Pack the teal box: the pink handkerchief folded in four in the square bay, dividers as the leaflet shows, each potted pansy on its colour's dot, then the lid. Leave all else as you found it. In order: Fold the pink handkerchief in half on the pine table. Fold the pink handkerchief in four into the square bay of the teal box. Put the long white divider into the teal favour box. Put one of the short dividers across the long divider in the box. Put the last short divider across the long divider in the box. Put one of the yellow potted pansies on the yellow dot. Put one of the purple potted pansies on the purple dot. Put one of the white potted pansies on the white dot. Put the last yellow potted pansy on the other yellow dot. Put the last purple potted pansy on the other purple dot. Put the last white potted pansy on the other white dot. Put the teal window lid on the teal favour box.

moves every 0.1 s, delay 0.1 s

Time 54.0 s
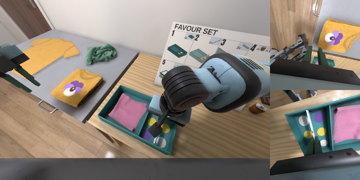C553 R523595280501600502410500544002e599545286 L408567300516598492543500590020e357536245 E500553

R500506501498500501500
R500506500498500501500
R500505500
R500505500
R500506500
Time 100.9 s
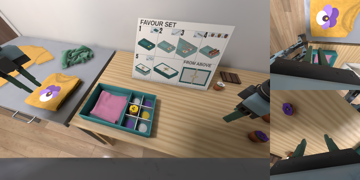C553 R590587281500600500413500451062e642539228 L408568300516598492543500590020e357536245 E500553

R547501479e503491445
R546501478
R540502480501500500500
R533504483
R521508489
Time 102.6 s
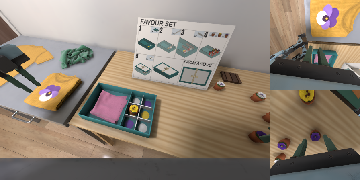C553 R617595266500600500413500451056e641531193 L408567300516598492543500590020e357536245 E500553

R500513499e500504502
R500507500
hold
hold
hold
R500500500499501500478
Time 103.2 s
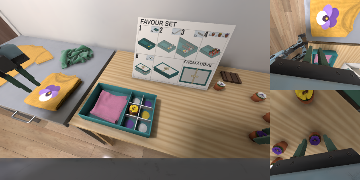C553 R617600266500600500413500451056e641532194 L408567300516598492543500590020e357536245 E500553

hold
R500500500500500500500
hold
hold
hold
R500500500500500500490
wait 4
R500494500
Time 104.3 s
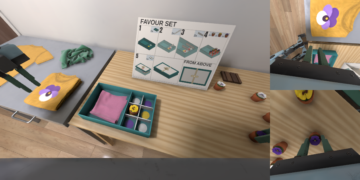C553 R617600266500600500412500452040e641532194 L408567300516598492543500590020e357536245 E500553

R500486500
R500474500
R498466501
R489465506
R478469513
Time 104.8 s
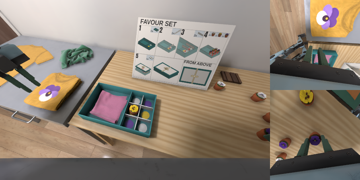C553 R617590266500600500412500452040e641531193 L408567300516598492543500590020e357536245 E500553

R467482521
R459494525
R454500525
R454500523
R452500520
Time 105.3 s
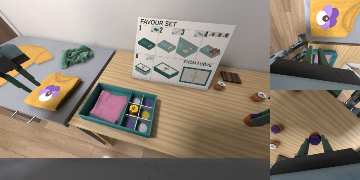C553 R598581277500600500412500452040e643535215 L408567300515598492543500590020e357536245 E500553

R451501517e488508557
R450500514e484504555
R450499511
R449500507
R449501503
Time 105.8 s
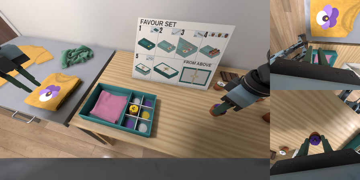C553 R569581286501600500412501452040e633541252 L408568300515599492543500590020e357536245 E500553

R448500499500499501500
R448500496
R449500493e461499542
R449500492499500500500
R449500493e456492536
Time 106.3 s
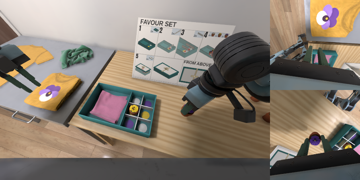C553 R544582285500600500413500451040e618543272 L408568300515598492543500590020e357536245 E500553

R449500494e453487532
R449500495e451489528
R449500496e449494524
R448500497
R449500497
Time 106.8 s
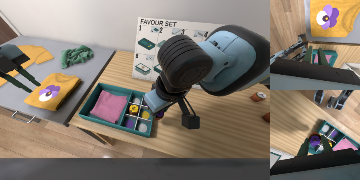C553 R513582283500600500413500451040e585538292 L408567300515598492543500590020e357536245 E500553

R455501498
R463503499
R476508499
R489511499
R497508500
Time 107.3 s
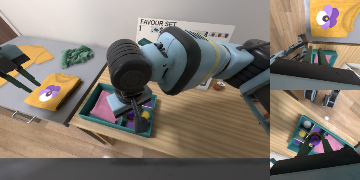C553 R493584282500600500413500451040e568539295 L408568300515598492543500590020e357536245 E500553

hold
hold
hold
hold
R500505500
R499512499
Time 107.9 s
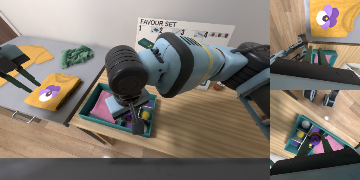C553 R493586282500600500413500451040e568540295 L408568300516598492543500590020e357536245 E500553

R499519500
R500523500
R500521500
R500515500
R500511500
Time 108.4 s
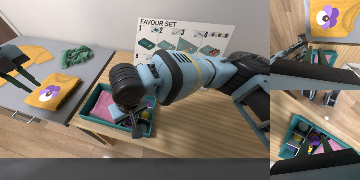C553 R492597281500600500413500451040e568546295 L408568300516598492543500590020e357536245 E500553

R500509500
R500506500
hold
hold
hold
R500499500501500500510
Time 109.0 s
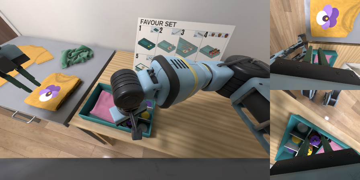C553 R493599281500600500413500451040e568548295 L408568300516598492543500590020e357536245 E500553

R500499500501500500507
R500500500
hold
hold
hold
R500493500e499493501
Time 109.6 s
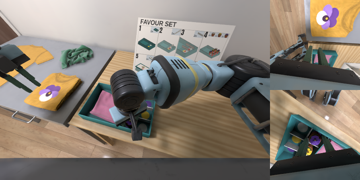C553 R493599282500600501413500451047e568548295 L408568300516598492543500590020e357536245 E500553

R500486500e498489501
R500478500e499486501
R502473500499499500515
R512474503
R524480507500499500500
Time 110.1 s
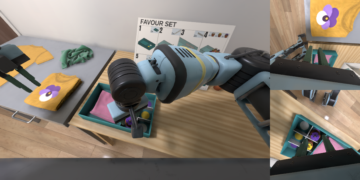C553 R493589282500600500413500451062e570541295 L408568300516598492543500590020e357536245 E500553

R537489512500498500500
R546497514500497500500
R549501515500497500500
R550501516500497499500e550499481
R550500516500497499500
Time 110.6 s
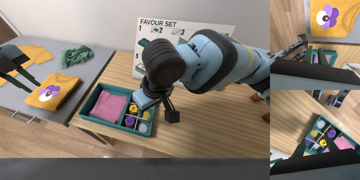C553 R513585288499600500415500447062e589540290 L408568300516598492543500590020e357536245 E500553

R550500516500497500500
R549501516500497500500
R549501517500497499500
R549501519500497499500
R549501520500497500500e530497471
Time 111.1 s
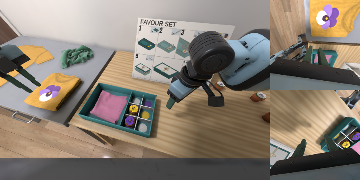C553 R540585296500600500418500442062e614541276 L408568300516598492543500590020e357536245 E500553

R548501520500497500500
R547500521501497500500
R546500523501497499500
R546500524500497499500
R547501524500497500500
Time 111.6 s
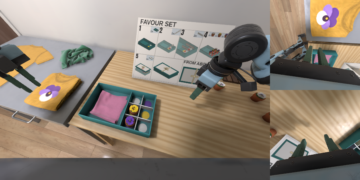C553 R566586307500600500422500438062e627541261 L408568300516598492543500590020e357536245 E500553

R547501524500497500500
R546501525501497500500e506496491
R546500525501497499500
R546500525501497499500
R545500524500497500500
